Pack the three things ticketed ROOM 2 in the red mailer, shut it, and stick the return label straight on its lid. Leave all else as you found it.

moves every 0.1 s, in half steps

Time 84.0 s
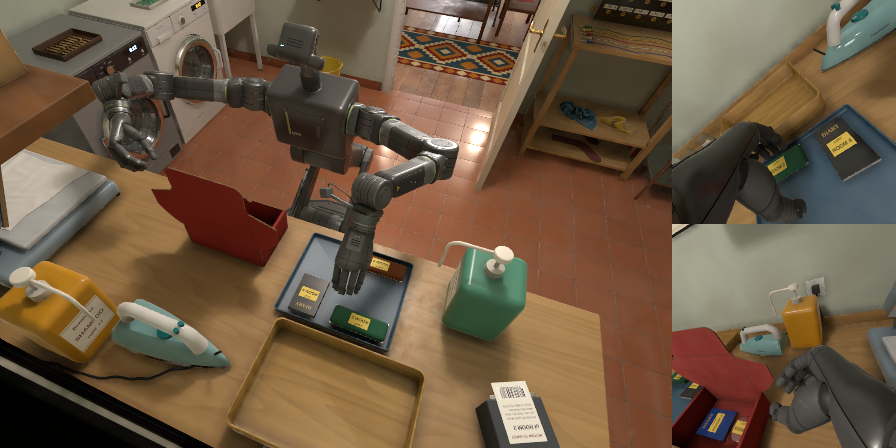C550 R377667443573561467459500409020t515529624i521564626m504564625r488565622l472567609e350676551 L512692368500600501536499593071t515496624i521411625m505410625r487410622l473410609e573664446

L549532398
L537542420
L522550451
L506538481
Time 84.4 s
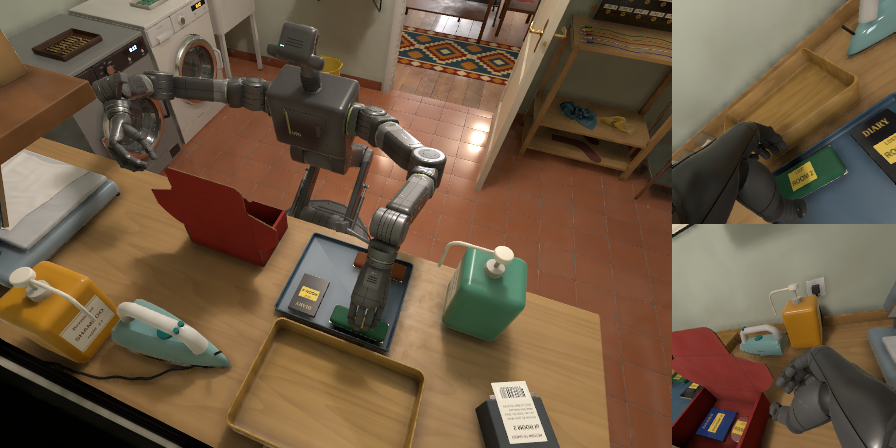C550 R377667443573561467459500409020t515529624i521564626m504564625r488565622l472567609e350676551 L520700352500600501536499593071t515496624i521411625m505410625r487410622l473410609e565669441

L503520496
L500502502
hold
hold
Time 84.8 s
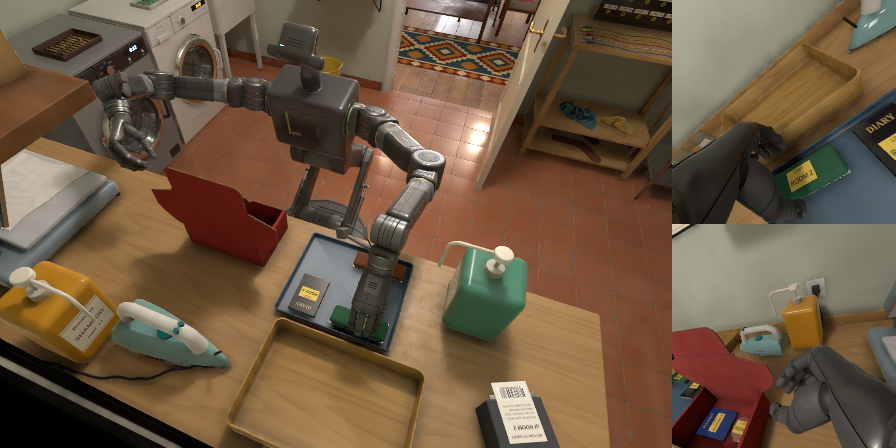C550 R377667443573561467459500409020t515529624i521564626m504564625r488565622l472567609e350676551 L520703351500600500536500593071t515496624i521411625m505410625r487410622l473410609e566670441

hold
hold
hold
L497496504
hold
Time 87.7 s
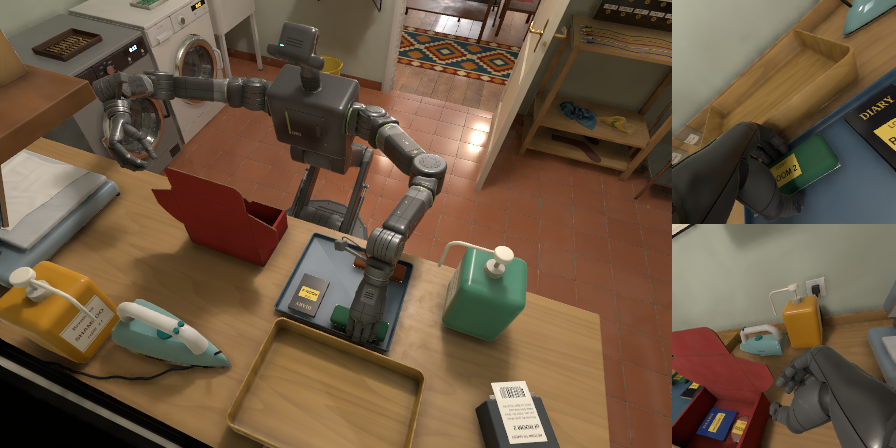C550 R377667443573561467459500409020t515529624i521564626m504564625r488565622l472567609e350676551 L519715351500600499536501593054t515489624i521419625m504420625r487418622l472416609e568674441

hold
Lt500495500i500505500m500504500r500505500l500504500
Lt500495500
Lt500495500i500505500m500504500r500505500l500504500
Lt500498500i499500500m500499500r500505500l500505500
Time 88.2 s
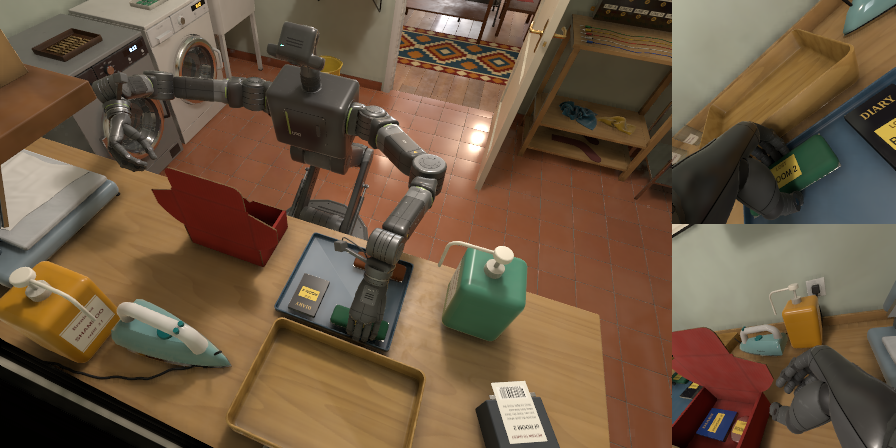C550 R377667443573561467459500409020t515529624i521564626m504564625r488565622l472567609e350676551 L519715351500600499536500593049t515487624i521423625m504423625r487423622l472421609e568675441

Lt500491499i499503500m500501500l500505500
Lt501484498i499507499m500503500r500502499
L502484502t501481497i500509499r500502499
L502456502t501481497m500505499
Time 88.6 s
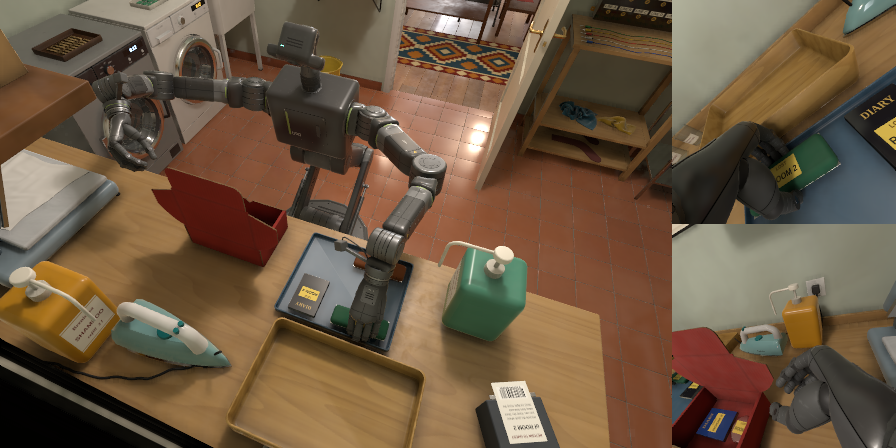C550 R377667443573561467459500409020t515529624i521564626m504564625r488565622l472567609e350676551 L519714351500600500536500593048t516485624i521423625m504423625r487423622l472425609e568674441

L495428515i500510499m500506499l500502500
L481418541t500482497
L467426571e523464517
L455444599e540468526
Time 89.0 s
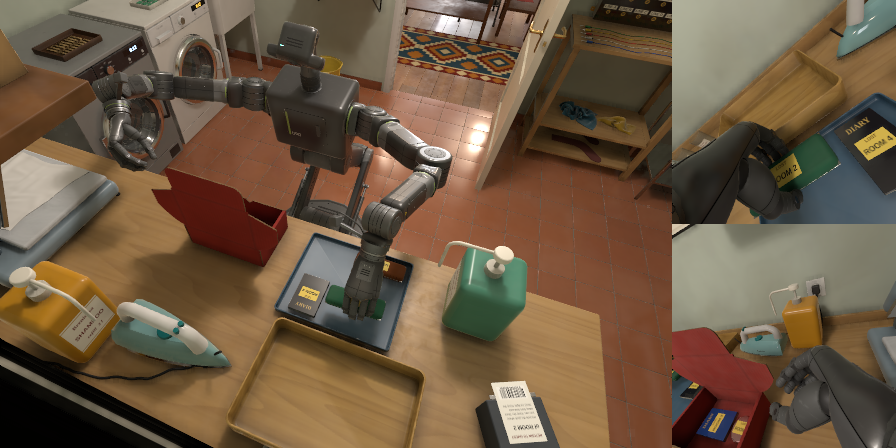C550 R377667443573561467459500409020t515529624i521564626m504564625r488565622l472567609e350676551 L516701358500600500536500593047t516485624i521423626m504423625r487423622l472427609e570669443

L446462616e539476528
L442470625e532484523
L440468623e519478518
L440468623
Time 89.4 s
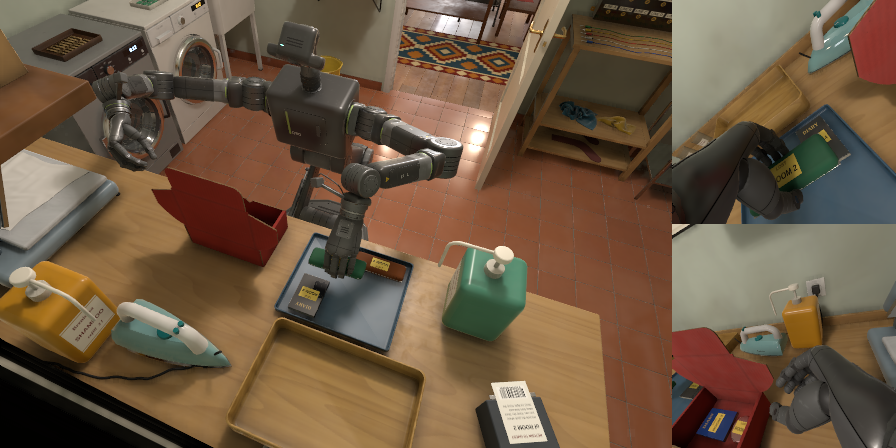C550 R377667443573561467459500409020t515529624i521564626m504564625r488565622l472567609e350676551 L503693385500600499535501594047t516485624i521423626m504423625r487423622l472427609e577664449

L433470617
L420476610
L403480595e446464483
L387490575t499482497e421458476
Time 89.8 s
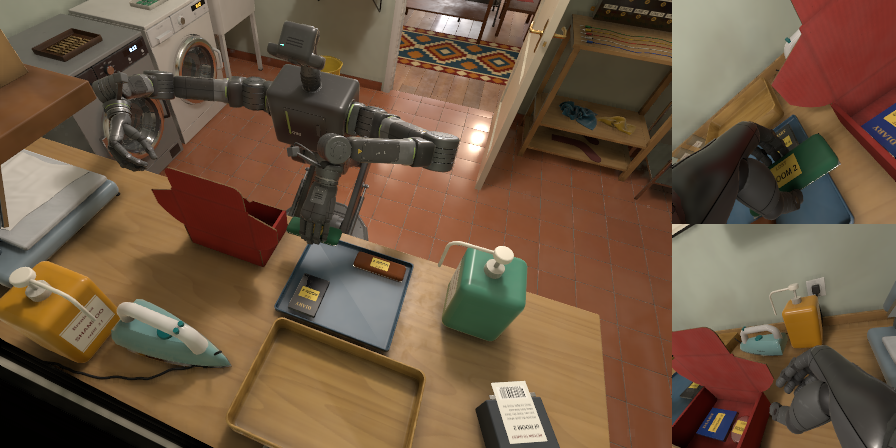C550 R377667443573561467459500409020t515529624i521564626m504564625r488565622l472567609e350676551 L486689405500600499535501594047t516485624i521423626m504423625r487423622l472427609e573658448

L378494559e402460472
L372498547e389466473
L369500543e380468480
L369502541
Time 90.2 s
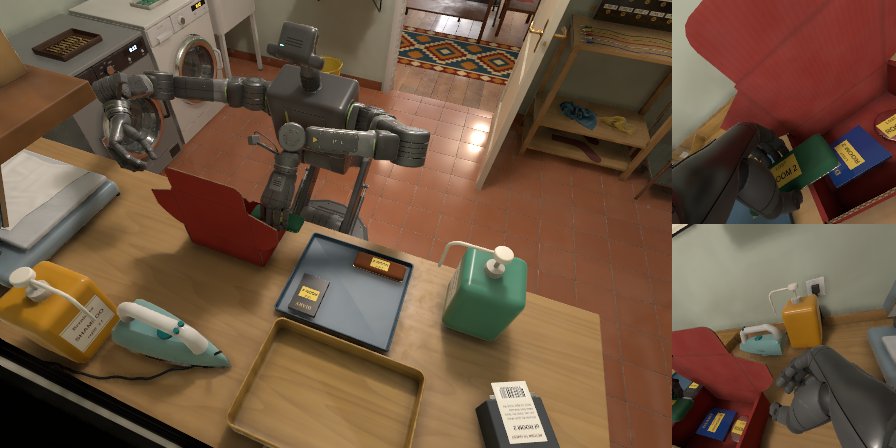C550 R376667443573561467459500409020t515529624i521564626m504564625r488565622l472567609e350676551 L464689414500600500536500593047t515485624i521423626m504423625r487423622l472427609e551651443

L374500540
L382502539
L399500533e398492508
L425498526e422490513
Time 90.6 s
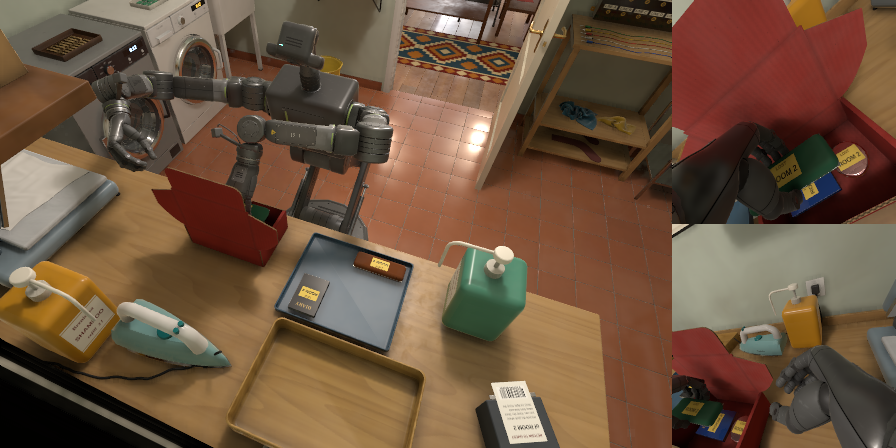C550 R376667443573561467459500409020t515529624i521564626m504564625r488565622l472567609e350676551 L439690421501600500536500593047t515485624i521423626m504423625r487423622l472427609e528648443

L456498514
L482498507
hold
L504496501
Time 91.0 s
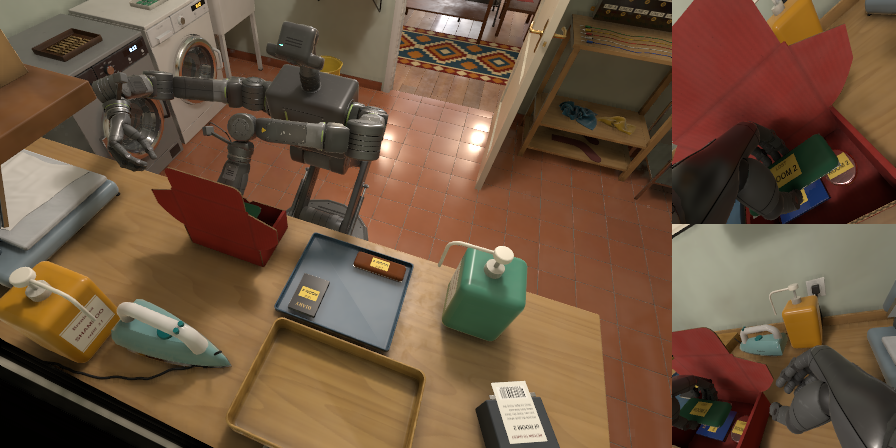C550 R377667443573561467459500409020t515529624i521564626m504564625r488565622l472567609e350676551 L433690423500600500536500593047t515485624i521423626m504423625r487423622l472427609e522647444

hold
hold
hold
L504498501
L506498501
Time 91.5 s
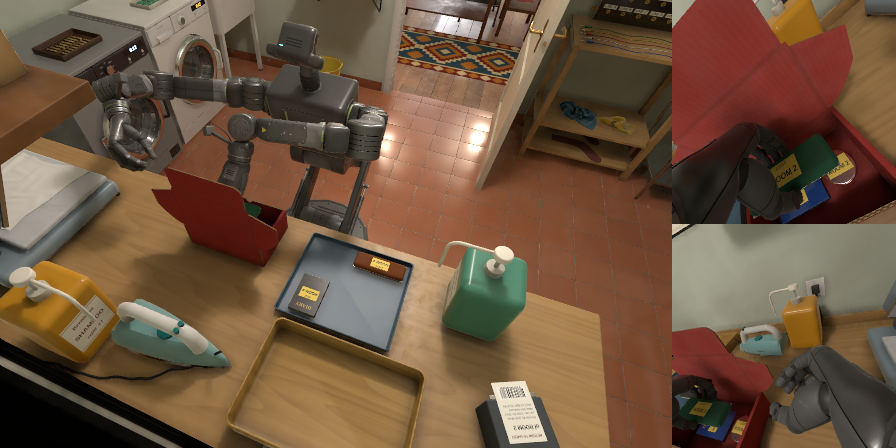C550 R376667443573560467459500409020t515529624i521564626m504564625r488565622l472567609e350676551 L433690423500600500536500593047t515485624i521423626m504423625r487423622l472427609e522647444

hold
L504496501
hold
hold
L502522498
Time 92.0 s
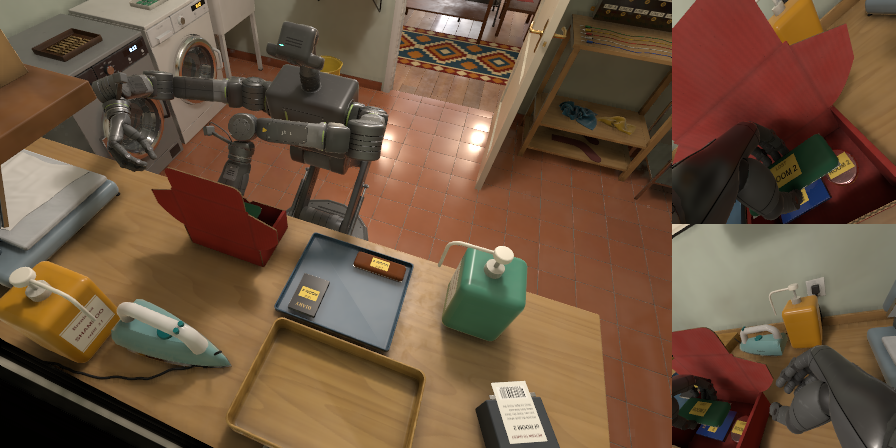C550 R376667443573561467459500409020t515529624i521564626m504564625r488565622l472567609e350676551 L433690423500600500536500593047t515485624i521423626m504423625r487423622l472427609e522647444

L501546494
L502570492t498482497
L501572494
L502566500
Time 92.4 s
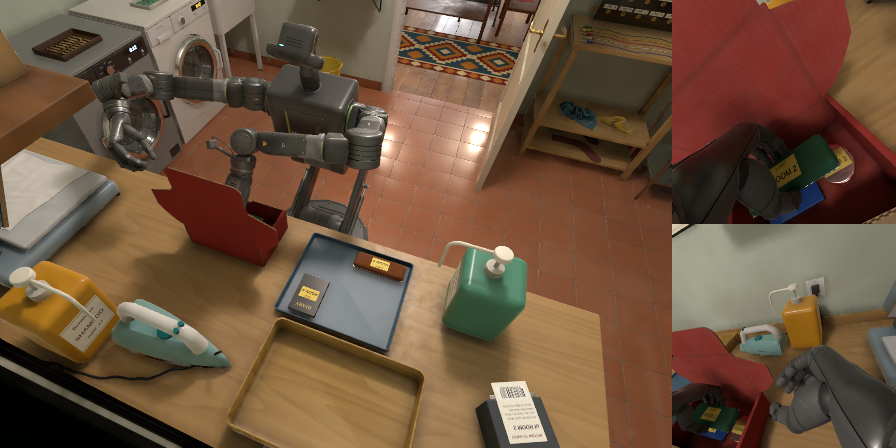C550 R376667443573561467459500409020t515529624i521564626m504564625r488565622l472567609e350676551 L433702422500600500536500593047t514485624i521423626m504423625r487423622l472427609e522653441

L504552503e493520493
L504538503
L504528503
L504516501
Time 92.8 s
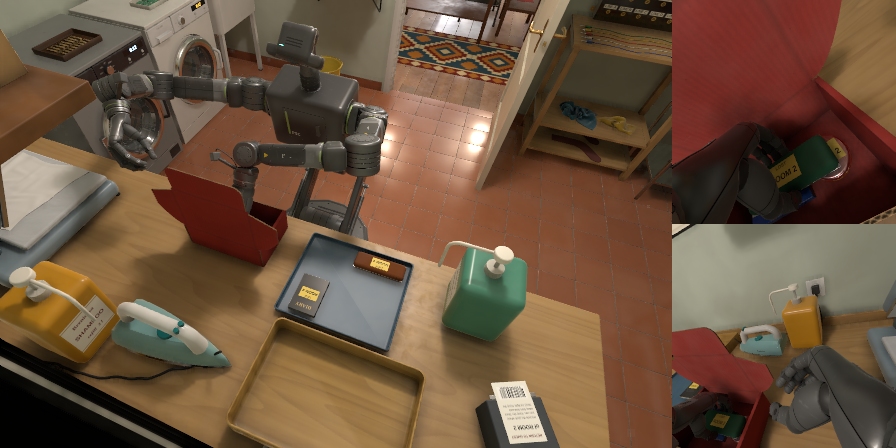C550 R376667443573561467459500409020t515529624i521564626m504564625r488565622l472567609e350676551 L433711422500600500536500593047t514485624i521423626m504423625r487423622l472427609e522657440

L502504500
Lt501482497r500502500
hold
hold
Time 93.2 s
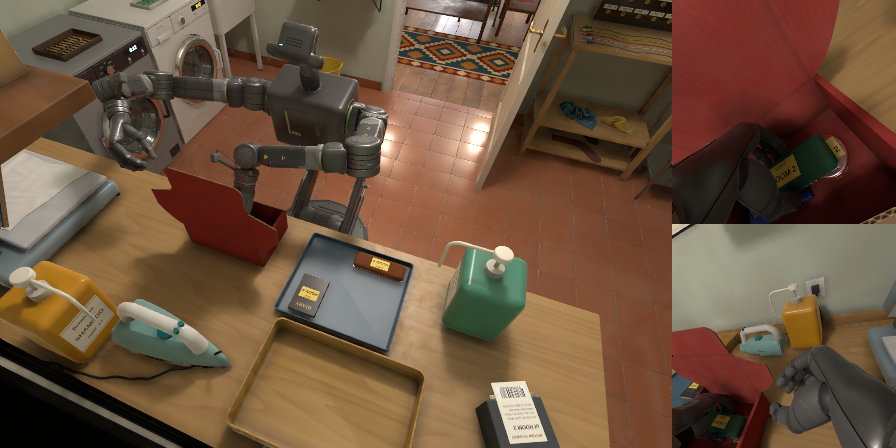C550 R376667443573561467459500409020t515529624i521564626m504564625r488565622l472567609e350676551 L433712422500600500536500593047t514485624i521424626m504423625r487422622l472427609e522657440

R507496495 Lt500491499i500505499m500503499r500501500
R510494490 L502494500t499500500i500501500m500501500r500500499
R508494489 L504470501t500501500i500499500m500499500r500499500l500499500
L504438503t500501500i500498500m500498500r500498500l500498500
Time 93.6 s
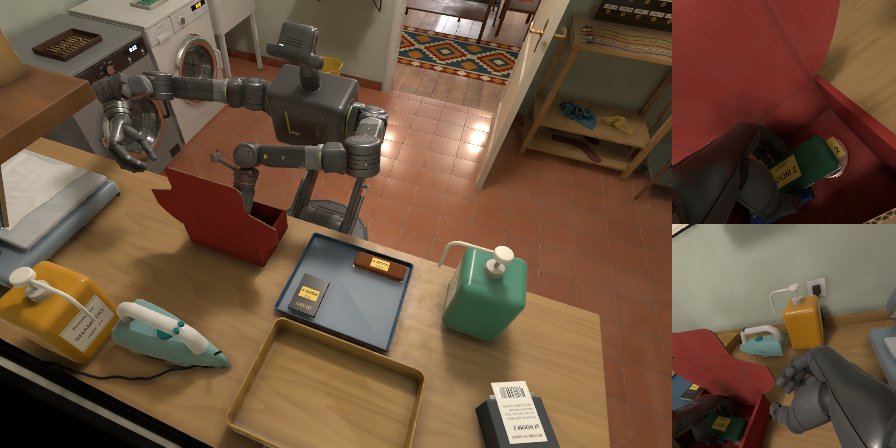C550 R377667442573560467459500409020t515529624i521564626m504564625r488565622l472567609e350676549 L433712422500600500536500593049t514487624i521423626m504423625r487422621l472427609e522657440

L505410505t500501500i500497500m500497500r500497500l500497500e505458517
L511400504t500502500i500497500m500497500r500497500l500496500
L537400497504500509500t500503500i500496500m500497500r500497500l500495500
L567410489508500520500t501501500l501493500
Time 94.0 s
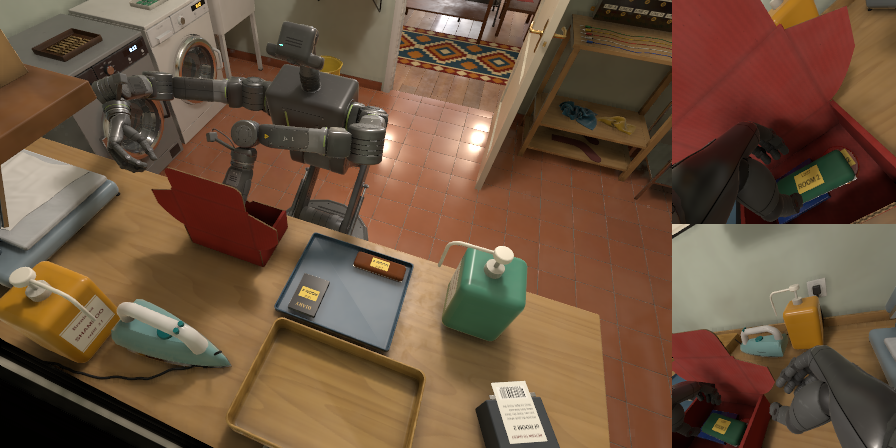C550 R377667442573560467459500409020t515529624i521564626m504564625r488565622l472567609e350676549 L435692422498600501536500593055t514489624i521419626m504419625r487418622l472422609e525649443

L595426483511498529500l501494500
L604440482510498531500l500495500e630510502
L587456485509498526500
L561468490506500520500
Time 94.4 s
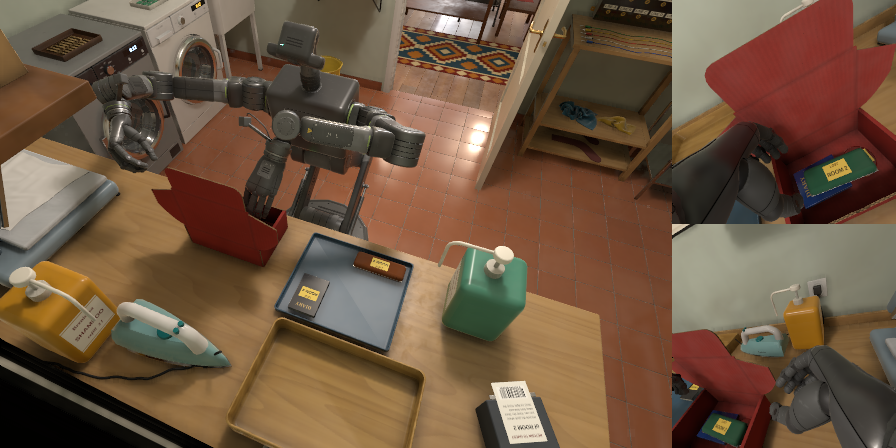C550 R378667441573561467459500409020t515529624i521564626m504564625r488565622l472567609e350675549 L453679419479597507534501594057t514489624i521417626m504418625r487417622l472415609e550650443

L531484496504500509500r501500500
hold
L502498500
hold
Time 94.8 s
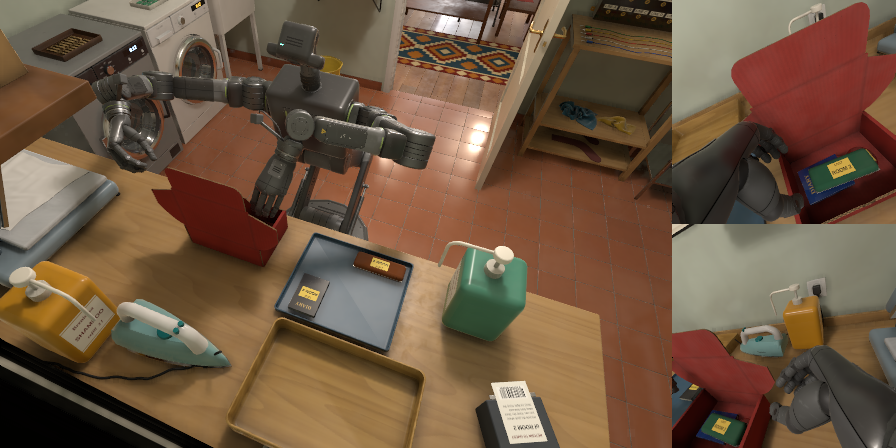C550 R377667441573560467459500409020t515529624i521564626m504564625r488565622l472567609e350675549 L456678418475596509535500594057t514489624i521417626m504418625r488417622l472415609e554652443

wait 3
R504496503
hold
hold
R504496501
hold
hold
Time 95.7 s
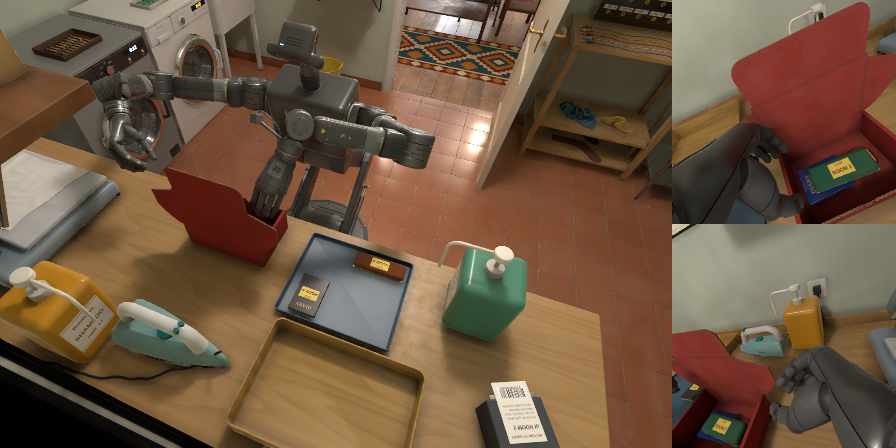C550 R377667441573561467459500409020t515529624i521564626m504564625r488565622l472567609e350675549 L457677418475596509534500594057t514489624i521417626m504418625r488417622l472415609e554652443

R503498486 L525488487505498515500t501494500i500505500m500506500r500506500l500505500
R502498470 L551478470512498533500t501488500i500511500m500511500r500511500l500510500
R504498452500498500500 L580470449517496548500t500488500i500512500m500512500r500512500l500511500
R505496444 L588470440519496555500t500489500i500512500m500512500r500512500l500510500
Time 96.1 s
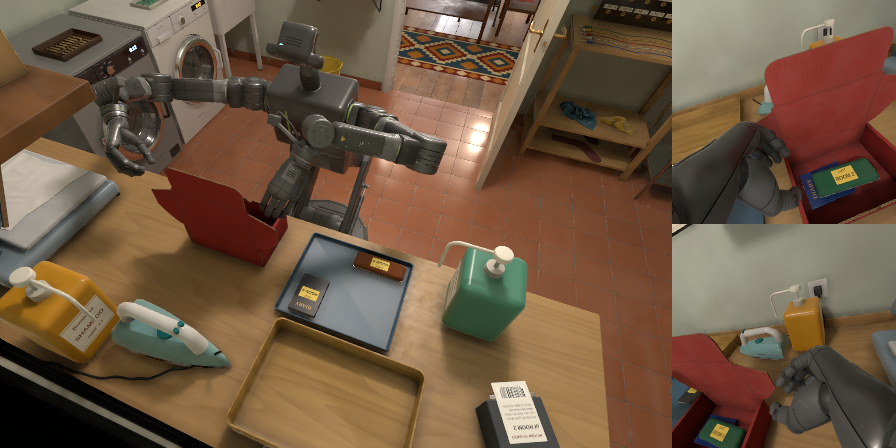C550 R377667436573561468460500409020t515529624i521564626m504564625r488565622l472567609e351675544 L464674413458589515533500594038t515480624i521427626m504428625r488427622l472424610e566659444

R505500444 L586470438521496559500t500491500i500506500m500505500r500505500e596570530
R508502451 L576472438519498557500t500497500i500506500m500505500r500505500l500505500e578562530
R516508462500502500500 L556476428514498544500t500497500l500504500
R520510469 L533484419509498526500t500498499i500503499
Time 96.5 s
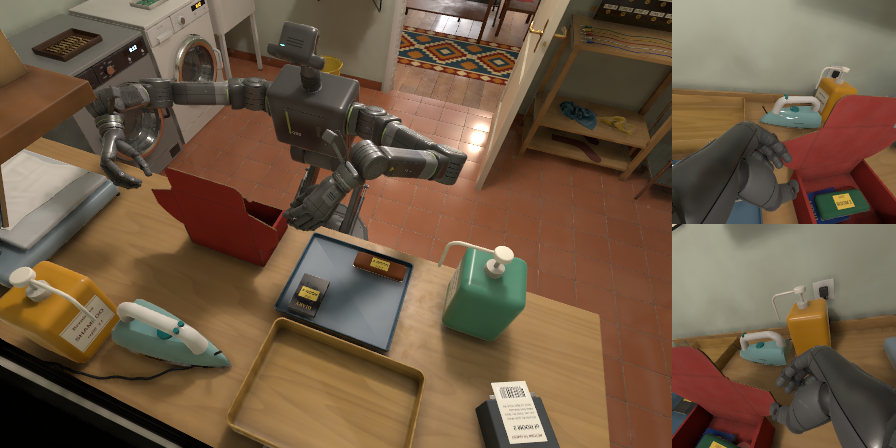C550 R379668426573561468460500408020t515529624i521564626m504564625r488565622l472567609e353674535 L478668399428565523531500595023t515473624i521435626m504435625r488435622l472432610e581671449

R525512477498504500500 L497498426503498513500t501492498i500505498m500503499
R528514481e504496493 L470512447501498504500t500499500i500501500m500501500
R531516486500504500500 L452522476500496500500i500498501m500499500
R531512488 L447522499500494500500m500499500
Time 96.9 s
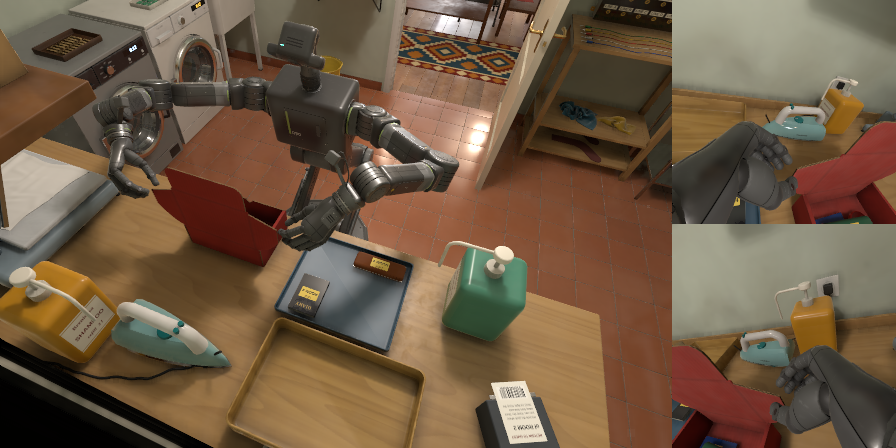C550 R384671421572560466458500409020t515529624i521565626m504564625r488565622l472567609e354673532 L474669387424561524530500595018t515470624i521437625m504436625r488435622l472433610e574673445

R531514490500502500500 L451524512i500499500
R524510491 L456520514500496500500
R515506495 L474512509
hold
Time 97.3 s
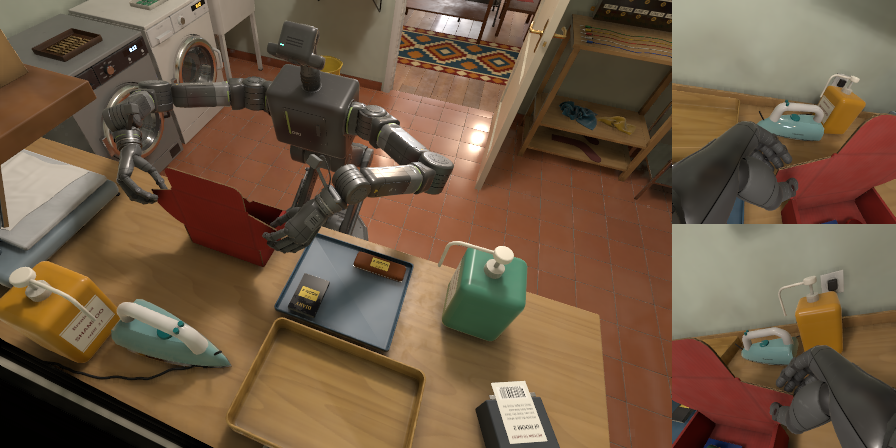C550 R389673419572560466457500410020t515529624i521564626m504564625r488565622l472567609e354674531 L465674389424561522527500596020t515471624i521436625m504436625r488435622l472433610e571673443

hold
hold
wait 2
R500498502
R498498502
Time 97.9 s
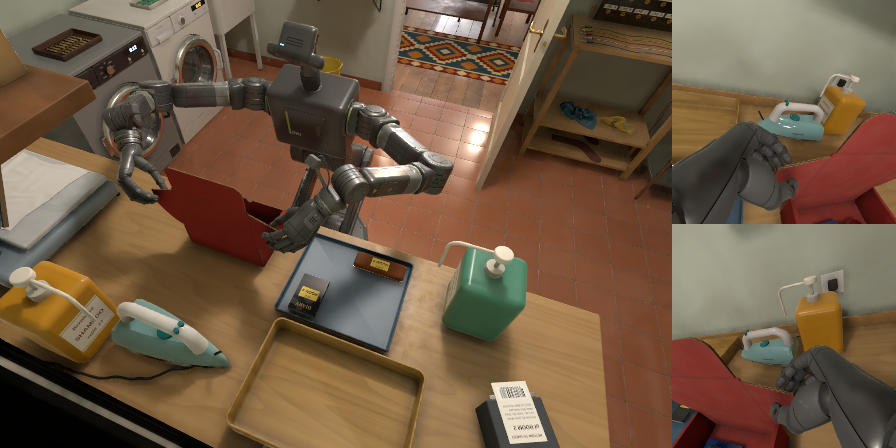C550 R389673419572560466457500410020t515529624i521564626m504564625r488565622l472567609e354674531 L465674389424561522527500596020t515471624i521436625m504436625r488435622l472433610e571673443

hold
hold
hold
Rt500505500i500494500m500495500r500495500l500495500 Lt500495500i500505500m500504500r500505500l500506500
hold
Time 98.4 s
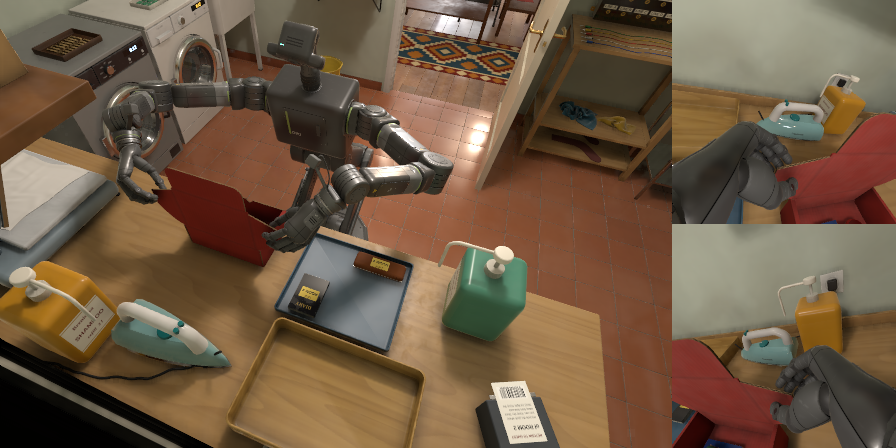C550 R389673419572560466457500410018t515530625i521563626m504563626r488564622l472566609e354674531 L465674389424561522527500596018t515470624i521437625m504437625r488436622l472434610e571673443

Rt500505500i500494500m500494500r500495500l500495500 Li500505500m500504500r500505500l501506500
Rt500505500i500494500m500494500r500494500l500495500 Lt500496500i500505500m500505500r500505500l501507500
Rt500505500i500494500m500494500r500495500l500495500 Lt500496500i500505500r500505500l500506500
Rt500505500i500493500m500494500r500494500l500495500 Lt500496500i500505500m500505500r500506500l500506499
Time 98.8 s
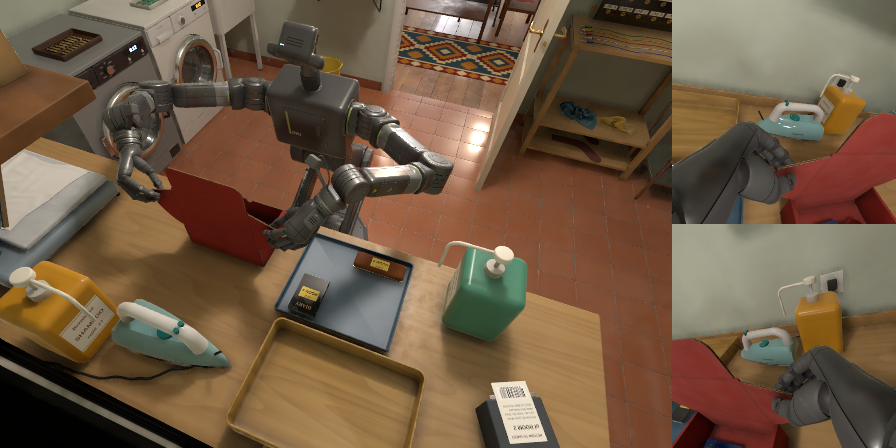C550 R389673419572560466457500410002t515537625i521554626m504554626r488555622l472558609e354674531 L465674389424561522527500596005t515463624i521444626m504443625r488444622l472444610e571673443

Rt500505500m500495500r500495500l500495500 Lt500496500i500506500m500505500r500506500
Rt500503499i500497499m500499499r500493500l500492500 Lm500505500r500501500
Rt501509496i500496497m500498498r500498499 Lt500498499i500502499m501500500r500502499l500503500
Rt502515494i499494497m500498498r500497499l501496500 Lt500492497i500503498m500500499r500503499
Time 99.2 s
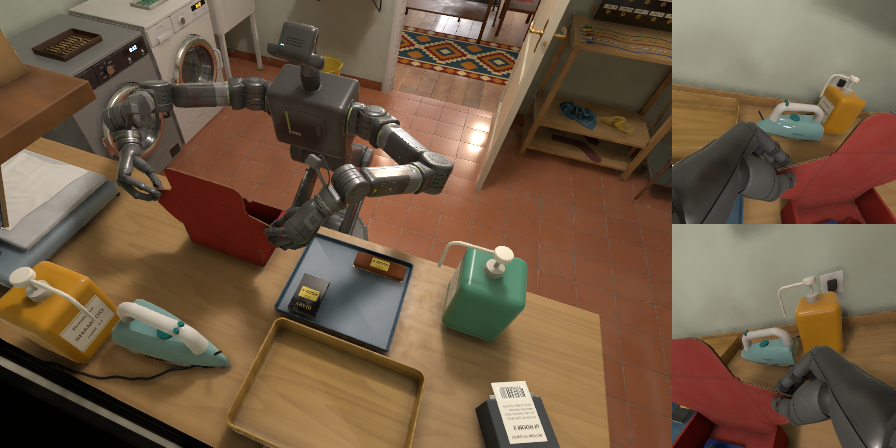C550 R389673419572560466457500410000t515537625i521551626m504552625r487552622l472550609e354674531 L465674389424561522527500596001t515463625i521448626m504446625r488446622l472448609e571673443

Rt502517494 Lt501487495i499505497m500501498r500503499
Ri499493497m500497498l501499500 Lt501485495i499507497m500503498
R501498504500508500500t501515495m500496498r501497499l500499500 L501498504500494500500r500503499
R502498509500518500500t501514495r501496498 L502496509500484500500t501487495i500508497
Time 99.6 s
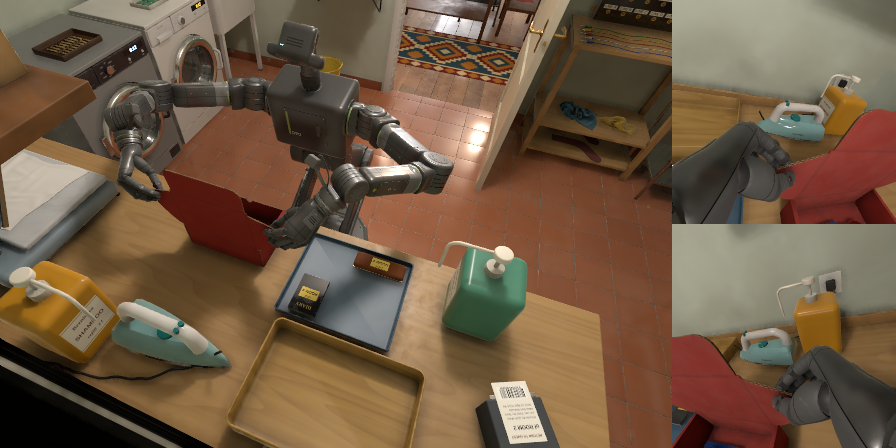C550 R389673418571560463454500411000t515539624i521552625m504552625r487552622l472549609e354674531 L465674389423561520525500597000t515461624i521447625m504446624r487447622l472449609e571673443

R505498515500528500500 L503496513498472500500
R509498518502536500500 L505498517498464498500r501504498e514470513
R511498518502542502500 L504498519500460498500e504470509
R512498519504544503500 L502498521500458498500e495474505
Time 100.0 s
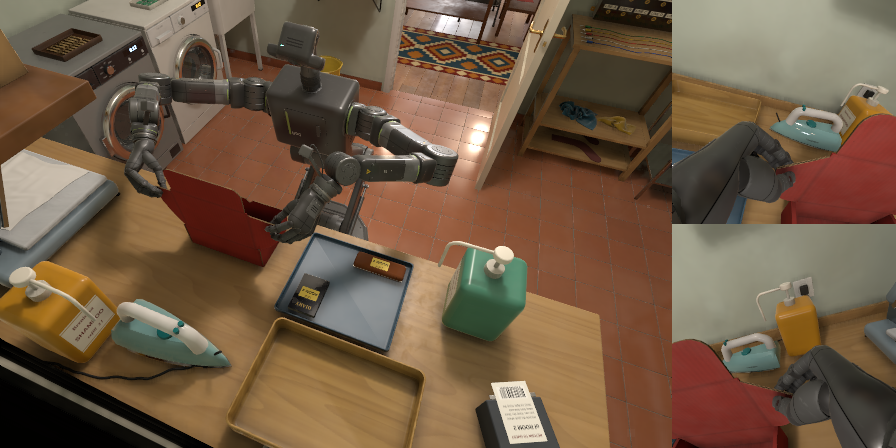C550 R390673421561561450436499423000t515539624i521552625m503552625r487553622l472549609e353670536 L465674392421562503504500600000t515461624i521448625m504446624r487446622l472449609e574668445

R514500519504544501500 L502498523501458496500
R516500520504542501500 L499498524501458496500
R520500520504542501500 L498498528503456496500t501487496i499506498
R527498520506544501500e518464471 L493498533503456496500
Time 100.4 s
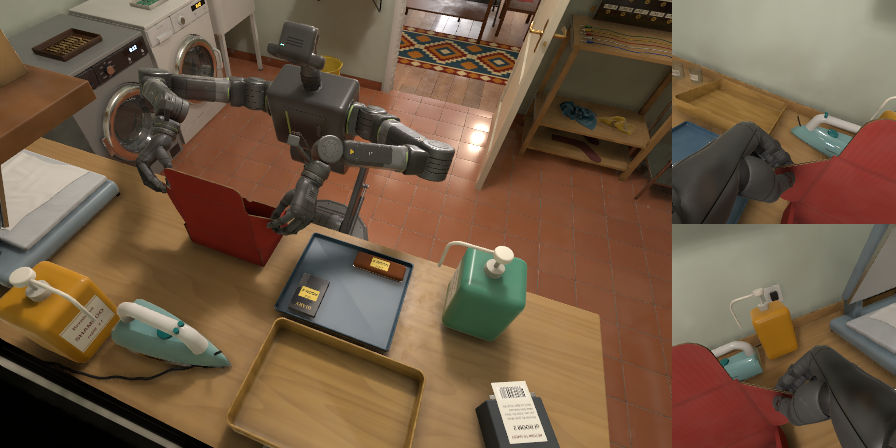C550 R393673424540563434415500448000t515538624i521551625m503553625r487554623l472549609e355666535 L466674396426564478471500596000t515461624i521449625m504446625r487445623l472449609e570663445

R533498519506544501500i500494498 L488498538503456495500
R541498519508542502500 L481498541504458493500e429452490
R548500516508536502500 L475498544504462493500
R551500512508530502500 L469500543506470493500
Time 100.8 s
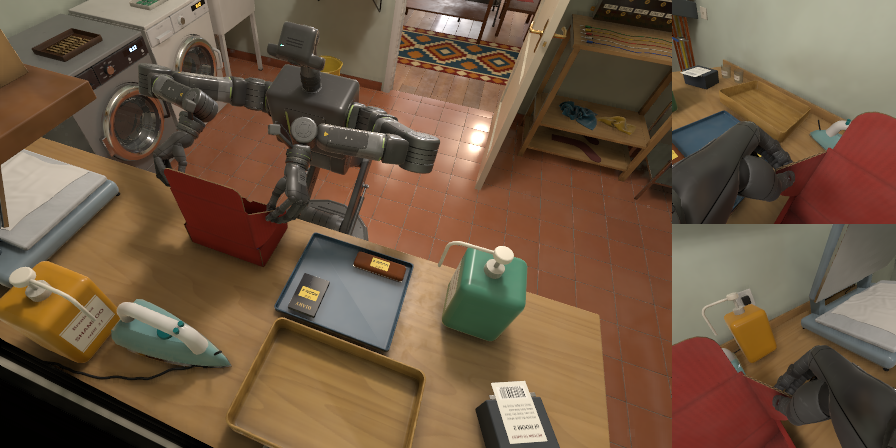C550 R399673427520566428404500473000t516539624i522553626m503552625r487551622l472549609e360658526 L463674403438567459446501584000t515460624i521447626m504446625r487447622l472449609e558655443

R551504512508524502500 L469504543505478495500i499509497
R552512517506516501500t500513495i499490496 L472510545505484497500
R546520524502508498500i499491497m501497499 L483520545502492500500i499509496r500500501
R537530530496502497500 L493530545499498504500
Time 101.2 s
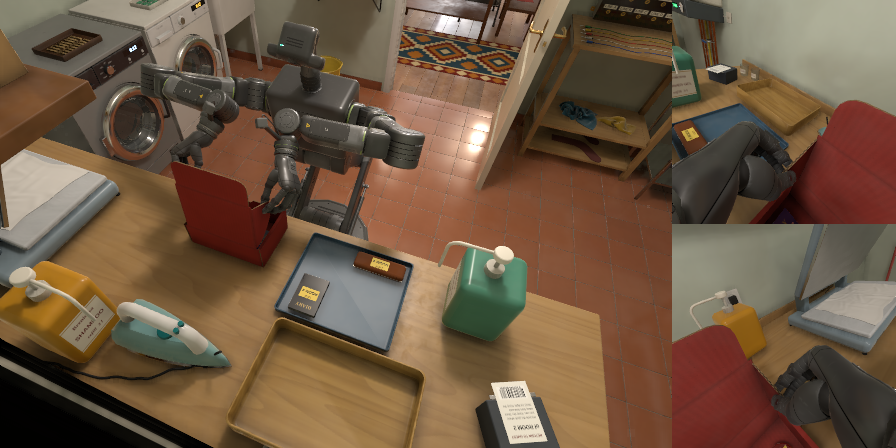C550 R407675431511567427401500485000t517539624i522556627m504551624r488548621l472549609e366653518 L459676411443567453437501578000t516461624i520445626m504448624r488450621l472449609e547651442

R528536532493496496500t497513495m501500500e488512508 L502538541496504507500i500510496m500500501
R522542531490492498500e483516515 L507542538494508509500r500501499
R519546528491488496500 L510546533494512509500
R515552526491486496500 L509550528496514509500e526528495
